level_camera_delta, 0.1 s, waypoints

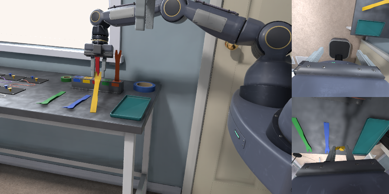R -181 230 901, 1 95 -31, 100 0 2, 29. L -1 15 584, 0 100 0, 18 0 98, 110. Camera 344, 2 33 94, 100 -7 0

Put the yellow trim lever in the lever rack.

R500440520524505498491 L500501501500500500500
